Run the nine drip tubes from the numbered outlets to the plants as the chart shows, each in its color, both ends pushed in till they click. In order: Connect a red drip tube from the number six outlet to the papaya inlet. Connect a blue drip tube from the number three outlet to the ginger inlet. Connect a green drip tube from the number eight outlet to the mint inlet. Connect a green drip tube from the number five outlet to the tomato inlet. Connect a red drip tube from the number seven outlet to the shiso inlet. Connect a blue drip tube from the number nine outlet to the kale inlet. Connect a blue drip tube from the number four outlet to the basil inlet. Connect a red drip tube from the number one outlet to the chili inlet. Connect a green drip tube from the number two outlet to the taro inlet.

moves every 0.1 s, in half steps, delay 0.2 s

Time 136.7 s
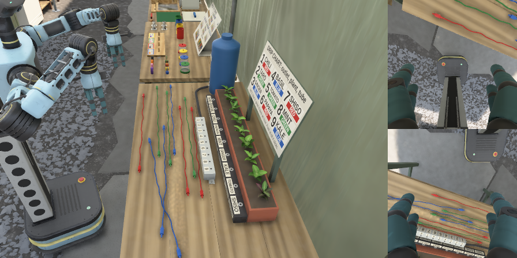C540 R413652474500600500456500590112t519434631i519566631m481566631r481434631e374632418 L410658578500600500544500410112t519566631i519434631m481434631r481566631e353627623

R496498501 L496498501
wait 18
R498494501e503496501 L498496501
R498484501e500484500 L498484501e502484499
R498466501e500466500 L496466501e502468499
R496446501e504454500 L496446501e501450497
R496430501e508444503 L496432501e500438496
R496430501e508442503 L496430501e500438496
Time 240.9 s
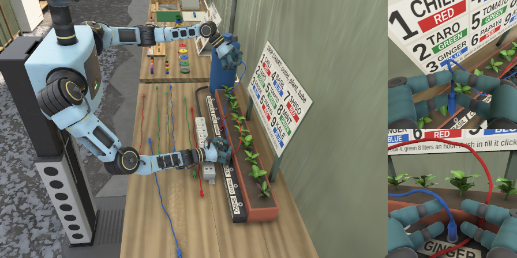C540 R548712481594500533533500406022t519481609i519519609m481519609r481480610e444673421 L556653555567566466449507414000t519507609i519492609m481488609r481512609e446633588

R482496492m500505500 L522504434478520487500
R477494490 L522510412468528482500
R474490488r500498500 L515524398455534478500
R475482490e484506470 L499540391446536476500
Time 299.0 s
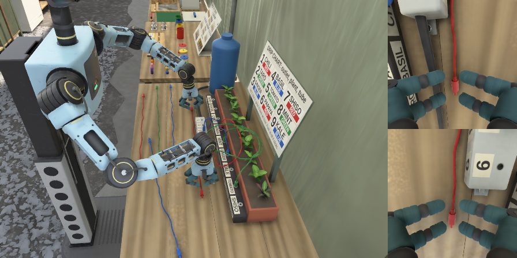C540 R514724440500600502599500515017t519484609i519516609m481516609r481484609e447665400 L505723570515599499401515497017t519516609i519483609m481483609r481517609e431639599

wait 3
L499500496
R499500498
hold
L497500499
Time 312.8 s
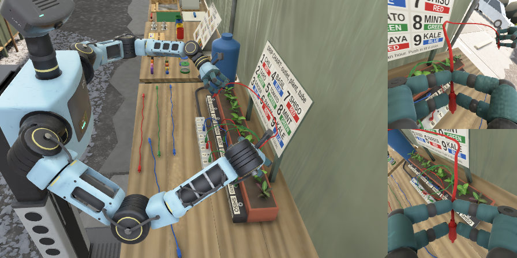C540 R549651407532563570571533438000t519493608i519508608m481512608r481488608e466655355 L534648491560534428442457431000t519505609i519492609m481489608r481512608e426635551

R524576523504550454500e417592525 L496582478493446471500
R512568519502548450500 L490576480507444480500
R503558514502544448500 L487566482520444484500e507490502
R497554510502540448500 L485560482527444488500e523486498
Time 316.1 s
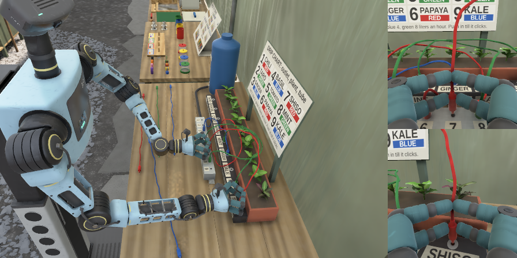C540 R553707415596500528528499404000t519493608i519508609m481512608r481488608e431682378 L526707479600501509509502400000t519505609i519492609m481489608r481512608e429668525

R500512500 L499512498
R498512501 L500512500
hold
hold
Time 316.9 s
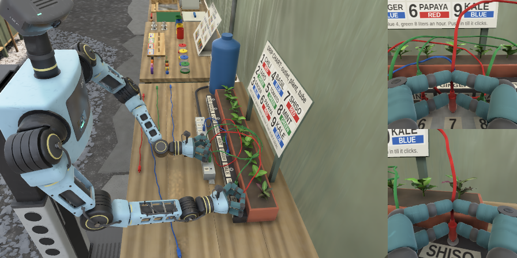C540 R553710415596500528528499404000t519493608i519508609m481512608r481488608e433681378 L526709479600501509509502400000t519505609i519492608m481489608r481512608e429669524

L497500499
hold
R497502499t500508494i500488490m500489492r500511492 Lt500492493i500512490m500512491r500488491
R497504499t500510491i500484486m500485488r500515488 L499502498t500490491i500515486m500516487r500484487
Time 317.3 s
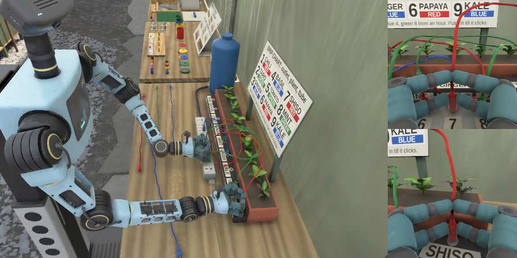C540 R553710415596500528528499404000t519493608i519508609m481512608r481488608e433681378 L526710479600501509509502400000t519505609i519492608m481489608r481512608e429669524

Li500515486
R499506498t500510492m500485488r500515488 L499504498i500515487
R499508498 L499508498t500490492
R499512498 L500512500
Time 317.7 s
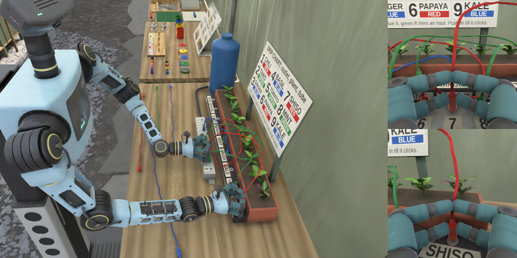C540 R553710415596500528528499404000t519494608i519507608m481511607r481489607e433681378 L526710479600501509509502400000t519505608i519493608m481489608r481511608e429669524

R499516498 L500516500
R499520498 L500518500
L497518499
R499516498501500502500
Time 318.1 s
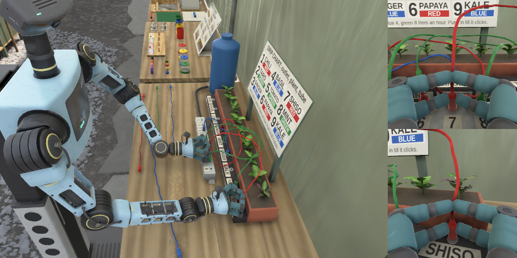C540 R553711415596500528528499404000t519494608i519507608m481511607r481489608e434681378 L526711479600500509509502400000t519505608i519493608m481489608r481511608e429669523

hold
R497510499
hold
hold
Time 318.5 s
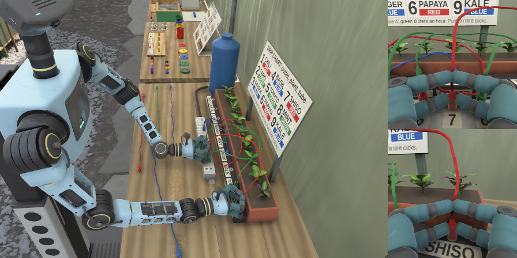C540 R553712415596500528528500404000t519494608i519507608m481511607r481489607e434681378 L526712479600500509509502400000t519505608i519493608m481489608r481511608e429670522

R499502498 L498502501e506496504
R499496498 L498496501
hold
R497496499
R497496499
hold
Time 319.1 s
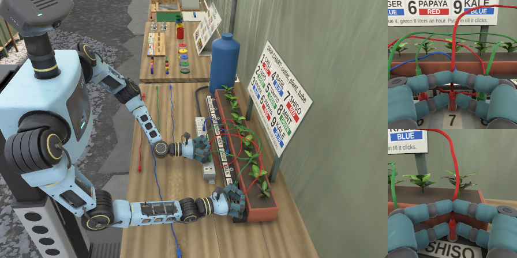C540 R553712415596501528528500404000t519494608i519507608m481511607r481489608e433682378 L526711479600501509509502400000t519505608i519493608m481489608r481511608e430669523

hold
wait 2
Rt500505495i500490491m500490492r500510492 Lt500495495i500509492m500511491r500489491
Rt500496499i500502498m500499498r500501498 Lt500505499i500498498m500501497r500499497
Rt500490501i500510501m500506501r500494501 Lt500512501i500490501m500494501r500506501
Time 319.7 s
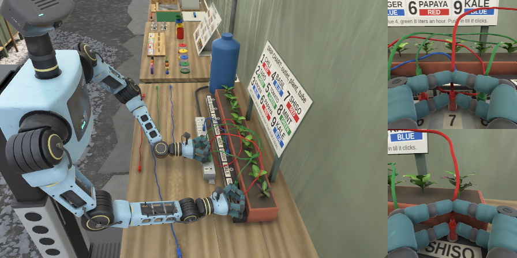C540 R553712415596500528528500404000t519494608i519507608m481511607r481489608e433682378 L526711479600501509509502400000t519505608i519493608m481489608r481511608e430669523

Rt500489502i500511502m500507502r500494502 L497498499i500489502m500493501r500506501
Rt500491502i500510501m500506502r500494502 Lt500510501i500490502m500493501r500506501
Rt500496501i500505501m500503501r500497501 Lt500504501i500496501m500497501r500503501
Rt500499500i500501500 Lt500501500m500499500
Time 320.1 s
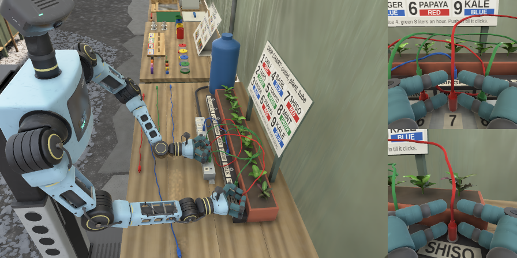C540 R553711415596500528528500404017t519483609i519516609m481517609r481483609e433682378 L526711479600501509509502400017t519517609i519484609m481483609r481517609e430669523

R497500499t500501500 L497498499
R488496496 L487496499r500499500
R476490492 L476490498
R469474490 L467474498
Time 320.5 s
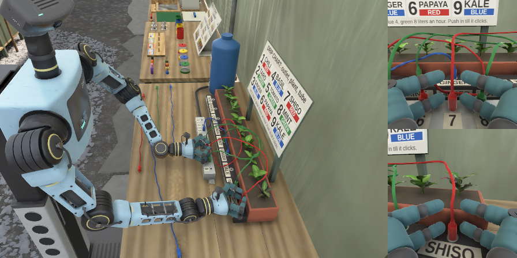C540 R553711415596500528528500404019t519482609i519518609m481518609r481482609e433682378 L526711479600501509509502400019t519518609i519482609m481482609r481518609e430669524

R464460490i500499500m500499500r500501500 L464458496
R464452490t500501500 L464450496t500498499i500503498m500503498r500497498
R463452493 L467452498500502500500t500500501i500500501m500501500r500499500
R464456494497498499500m500499500 L469458497500512506500t500499499i500502499m500503499r500497499
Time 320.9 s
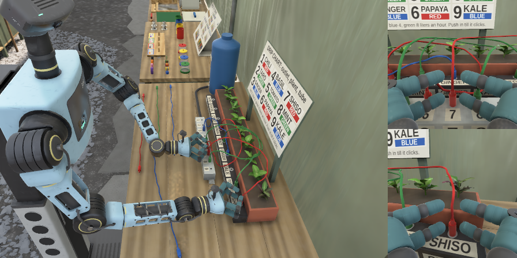C540 R549708414596501528528500404018t519483609i519517609m481518609r481482609e427683376 L521707479600501509509502400019t519518609i519482609m481482609r481517609e428668526

R464460496492494501500 L470462499501524515500t500500501i500500501m500500501r500501501
R466464496486490503500 L472466500500540523500
R468468495483488506500 L474468499499554530500
R468470495479486508500 L475472497500562534500
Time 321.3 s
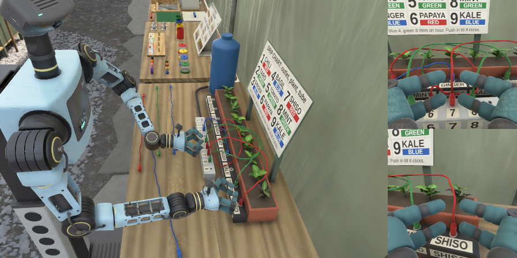C540 R543700413595503530530497405017t519484609i519517609m481517609r481483609e419685373 L516701478600507499499502400017t519517609i519484609m481484609r481516609e423662536

R467472493478484508500 L475472497501568536500
R467474493478484508500 L473474497503570535500
R467476491478482508500 L474476499502570533500
R467478491478484508500 L472478500503570531500
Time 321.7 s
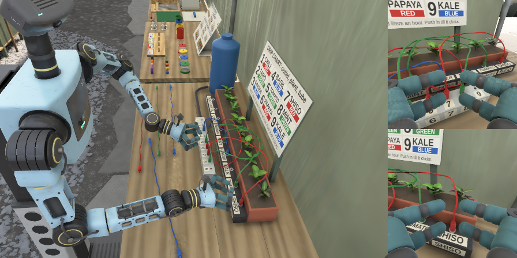C540 R538696412593511536538488408017t519484609i519517609m481517609r481483609e416685365 L513697477591525467466499406017t519517610i519484609m481484609r481517609e419648548

R466480489476482511500e507482422 L473480502505568530500
R465482487476482511500e510476419 L470482505508568527500
R463484486475482512500e514470413 L469482508510568526500
R459484483473480512500e517464410 L465484509511570524500
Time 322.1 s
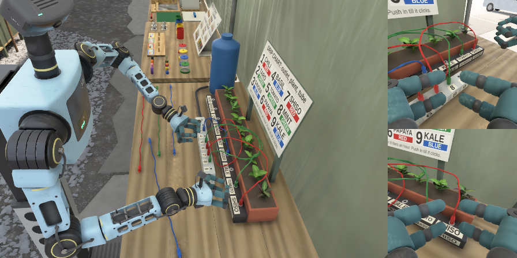C540 R533693411588520542546479414017t519484609i519517609m481517609r481483609e416683354 L508694477569539439436494423017t519517610i519484609m481484609r481517609e417639553

R456486480469478514500e522456404 L462484512515572522500
R450488474464474518500 L455484517518574519500
R444492470461472521500 L448488522525574514500
R436498462455468523500 L438494528531572510500
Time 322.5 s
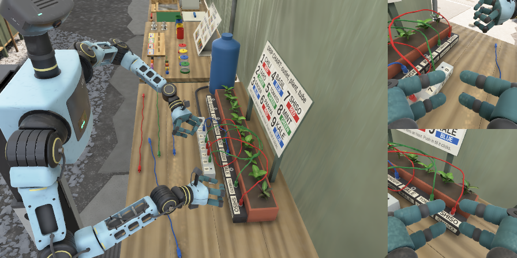C540 R527692409581534547557470424017t519484609i519517609m481517609r481483609e418677340 L502692478538550422414489451017t519517610i519484609m481484609r481517609e418637553

R427506453452464527500 L428502536540566504500
R419516445447460531500 L416514544551556498500
R416526437447456535500 L408526550557544493500
R414538432446454538500 L398540553563528491500
